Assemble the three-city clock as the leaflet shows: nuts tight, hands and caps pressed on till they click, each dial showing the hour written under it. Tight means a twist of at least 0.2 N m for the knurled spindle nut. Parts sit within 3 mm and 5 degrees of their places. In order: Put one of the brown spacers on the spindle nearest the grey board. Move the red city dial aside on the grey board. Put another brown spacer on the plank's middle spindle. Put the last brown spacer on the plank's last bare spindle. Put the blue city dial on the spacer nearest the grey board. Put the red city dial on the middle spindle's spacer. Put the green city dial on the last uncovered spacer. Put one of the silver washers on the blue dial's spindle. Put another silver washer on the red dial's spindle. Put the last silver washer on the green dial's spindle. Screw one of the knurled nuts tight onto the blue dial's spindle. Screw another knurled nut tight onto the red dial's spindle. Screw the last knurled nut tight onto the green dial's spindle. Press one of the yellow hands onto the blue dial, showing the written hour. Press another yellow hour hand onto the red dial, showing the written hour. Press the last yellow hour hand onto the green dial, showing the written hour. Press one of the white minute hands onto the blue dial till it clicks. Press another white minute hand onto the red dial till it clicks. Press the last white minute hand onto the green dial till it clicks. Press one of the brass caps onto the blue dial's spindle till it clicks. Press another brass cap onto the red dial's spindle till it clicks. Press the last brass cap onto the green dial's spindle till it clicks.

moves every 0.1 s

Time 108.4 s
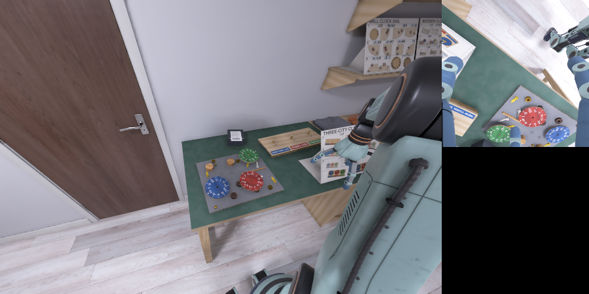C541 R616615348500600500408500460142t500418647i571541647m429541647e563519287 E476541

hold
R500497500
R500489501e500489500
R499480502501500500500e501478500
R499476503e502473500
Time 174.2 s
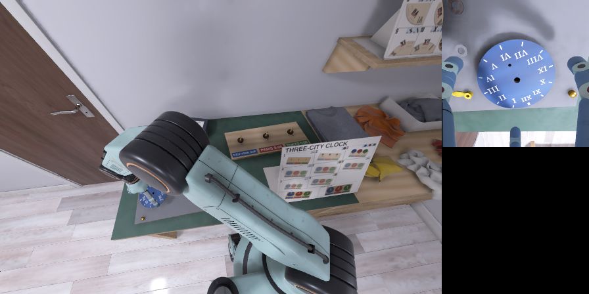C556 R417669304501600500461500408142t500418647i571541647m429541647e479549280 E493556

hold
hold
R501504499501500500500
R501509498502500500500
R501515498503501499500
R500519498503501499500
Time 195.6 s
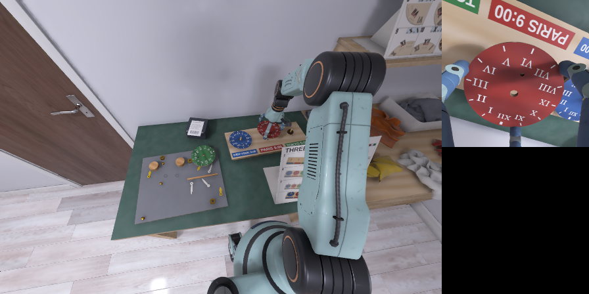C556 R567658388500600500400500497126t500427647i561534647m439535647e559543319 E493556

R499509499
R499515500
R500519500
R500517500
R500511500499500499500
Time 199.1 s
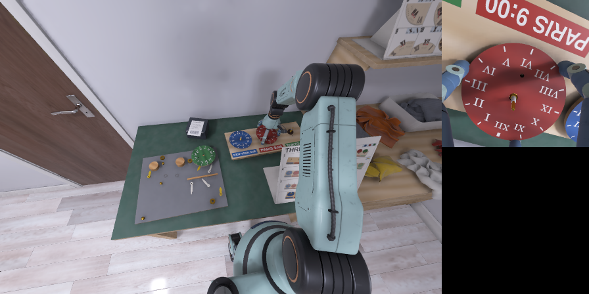C556 R567671388501600499400500497121t500427647i560533647m443532648e559551324 E493556

hold
R500501499
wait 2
R500500499
R499500500
R499501499
R499502499t501514503
R499503499t501514503
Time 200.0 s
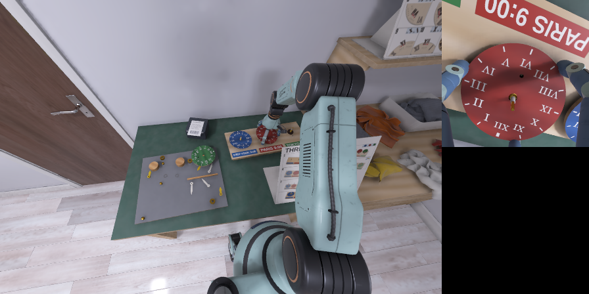C556 R567672388501600499400501497121t500427647i560531647m443531648e559551324 E493556

Rt501516503m510494502
R500503500t501517502i484488501
Rt501516502
R500504500t501515502
Rt502515502
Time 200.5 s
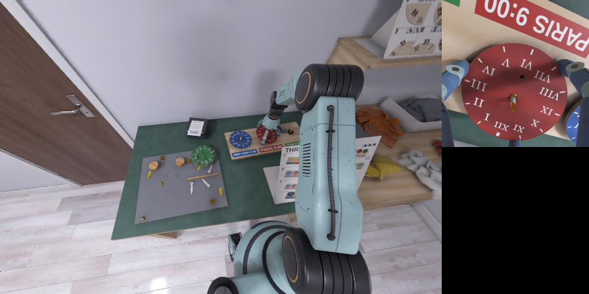C556 R567672388501600499400501497121t500427647i560530647m443532648e559551324 E493556

R500504500t502516503m510493502
R500502500500500500500t502516503i483490502
R500503500t502516503i483491502
R500503500500499500500t502515502m510492502
R500504499t502515502
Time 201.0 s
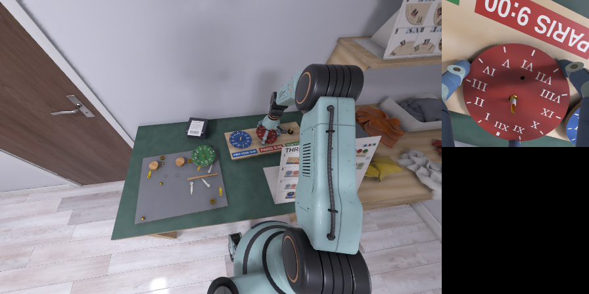C556 R567673388500600500400500496120t500428648i559530647m442531648e559551324 E493556

R500504500501499501500t502515502
R500503500502498502500t502515502
R500503499503499502500t502515502
R500500500500500500500t502514502
Rt502514502
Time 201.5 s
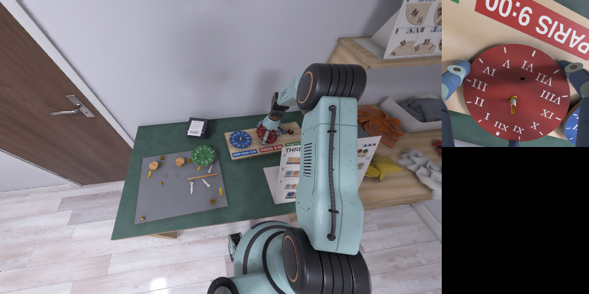C556 R567673388499600501400499494120t500428648i559530647m441531648e560551324 E493556

Rt502515502
Rt502514502
Rt502514502
Rt502513502i485492501m511493502
Rt501507501i493496501m505497501
Rt500499500i500500501m500500501
Rt500498500i502501500m498501500
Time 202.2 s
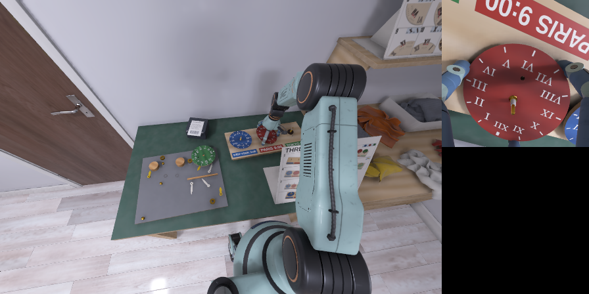C556 R567673388499600501400499494123t500427647i560531647m440532648e559551324 E493556

Rt500496500i503502500m497502500
Rt500490499i510507500m491506500
Ri512510499m490508499
Ri507507499
Rt500501500i501503499m499502499
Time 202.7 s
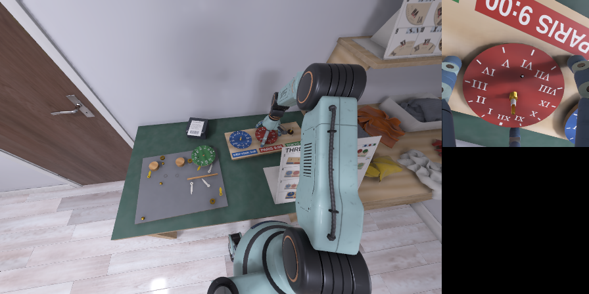C556 R567673388498600501400499494142t500416646i572541646m428541647e560551324 E493556

hold
Ri499500500
R500497500
R500491500
R493486497500501500500
R482482493500502500500
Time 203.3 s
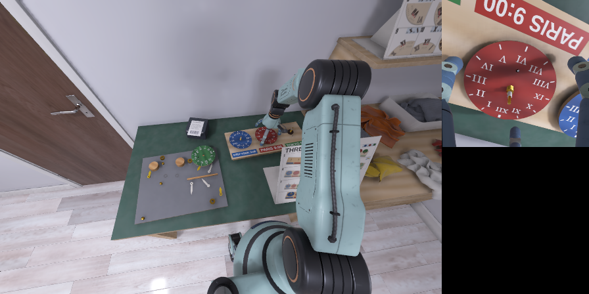C556 R565668387498600501400498495142t500418646i571541646m429540647e559548322 E493556

R469484489500504500500
R458490485499506500500
R451495482499506500500
R450497481500507500500
R450498481499508500500
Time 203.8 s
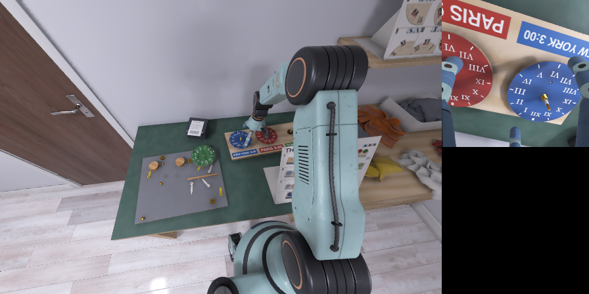C556 R541664378499600502400499507142t500418646i571541646m429540647e547540316 E493556

R450498481499508500500
R450498481499508500500
R450497481500508501500
R449497481500509501500
R450498482499509500500
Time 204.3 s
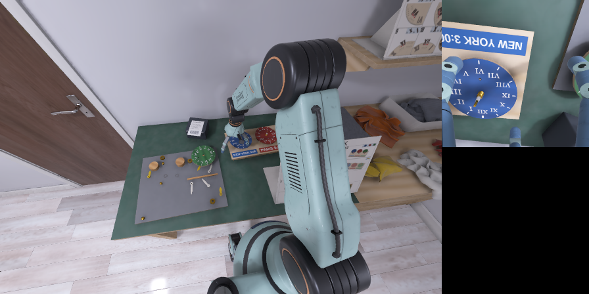C556 R513662368500600501403499524142t500418646i571541646m429540647e533536311 E493556

R450498482499509500500
R450498481499509501500
R451497481499508501500
R451497482500508500500
R454499483500507500500
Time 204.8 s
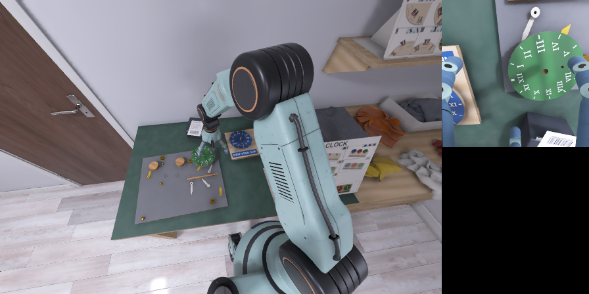C556 R485661358500600501408500539142t500418646i571541646m429540647e519536306 E493556

R460502485499506501500
R473506490499506501500
R488509495500505500500
R497508499500503500500
hold
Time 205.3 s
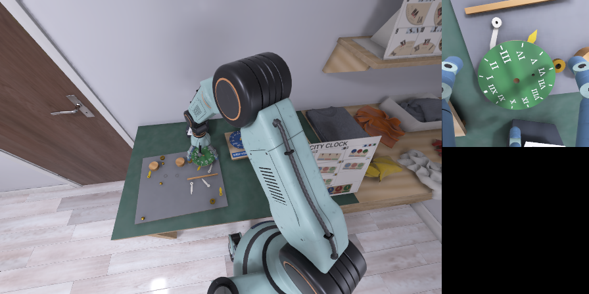C556 R476664354500600500412500547142t500418646i571541646m429540647e512539305 E493556

hold
hold
R499504500
R499509500
R498516501500501501500
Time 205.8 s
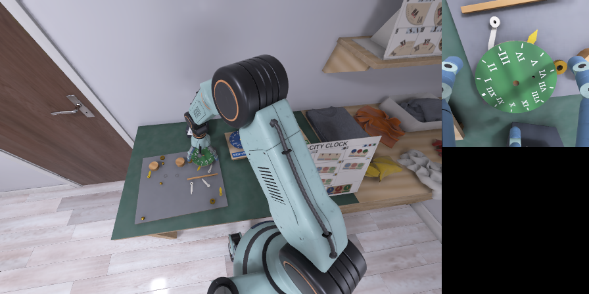C556 R475667354500600500412500547142t500418646i571541646m429540647e511540306 E493556

R498521501
R499519501
R500512500
R501505500
hold
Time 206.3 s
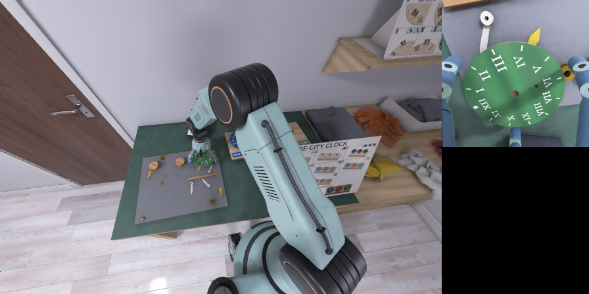C556 R475674354499600500412499548142t500418646i571541646m429540647e509545308 E493556

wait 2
Rt500505500i495497500m505498500
hold
Rt500505500i496498500m504498500
Rt500504500i496498500m504498500
Ri496498500m504497500
Rt500503500i496498500m504498500
Rt500503500i496498500m504498500
Rt500499500i499500500m501500500
Rt500504502i492496502m508495502
Rt500511503i485491503m515491503
Rt500515502i480489502m520489502
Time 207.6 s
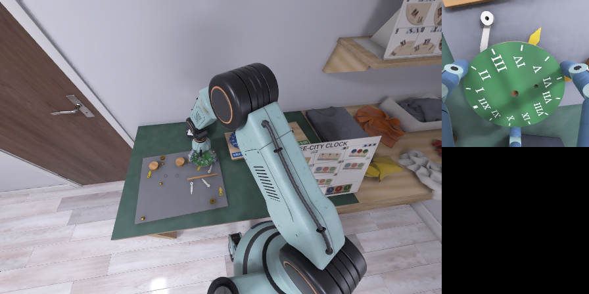C556 R475674354499600500412499548126t500428647i561535647m439535647e509545308 E493556

Rt500514502
Ri481489502
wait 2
R500495500
R501488500
R506479500500497500500
R514473501500495500500
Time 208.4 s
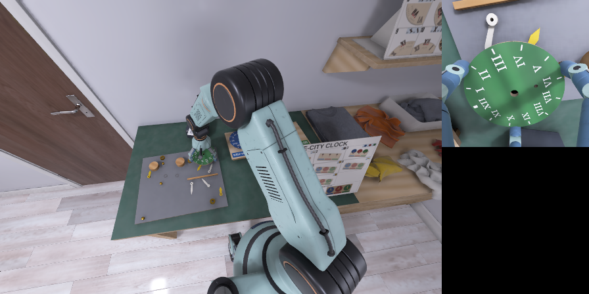C556 R476669354499600500411499546126t500428647i561535647m440535647e511541307 E493556

R530477503500493500500
R545486504500491500500
R551492505500489500500
R553495505500489499500
R553497505500488499500
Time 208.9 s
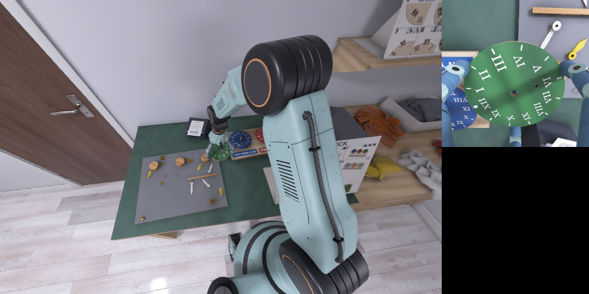C556 R499661356499600500404499530126t500428647i561535647m440535647e525532305 E493556

R553497505500487499500
R553497505500486499500
R553497505500486499500
R552497505500486499500
R553496506500485499500
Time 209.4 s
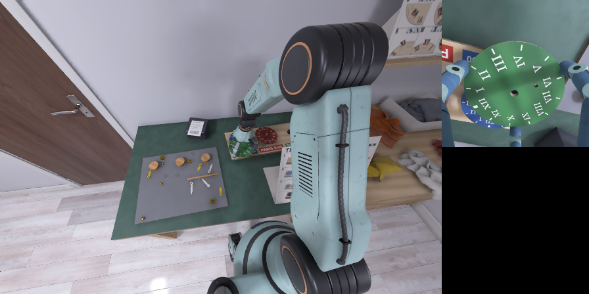C556 R529660359499600500400499503126t500428647i561535647m440535647e540529305 E493556

R551496509500484500500
R550497513500484500500
R549497518500484499500
R548497522500484499500
R547497525501484499500
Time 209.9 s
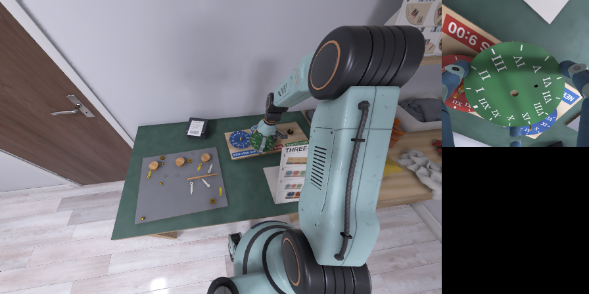C556 R557658367499600500404499473126t500428647i561535647m440535647e553531308 E493556

R546497526501485499500
R546496527501485499500i480490502
R546497527500485499500
R546497526500486499500
R546497527501487499500
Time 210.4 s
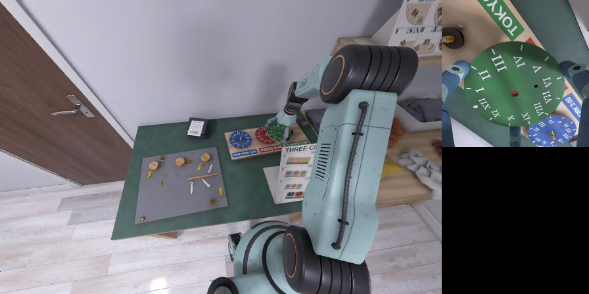C556 R582656382500600499415499447126t500428647i561535647m440535647e566540315 E493556

R546497526501487500500
R546497526501488500500
R540499523501489499500
R532502519501490499500
R519507511500491499500
